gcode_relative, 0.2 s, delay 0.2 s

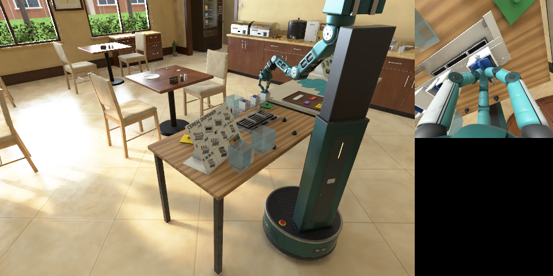R 601 126 965, 2 -4 -100, -47 -88 3, 0, tips 0 -7 151, 9 5 152, -6 3 152. Base. Camera -1120 879 1613, 85 -14 -51, -18 -98 -2

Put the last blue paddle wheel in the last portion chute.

G91 G1 X-0.2 Y-0.3 Z-4.9 A0.0 B0.0 C0.0 S3.4
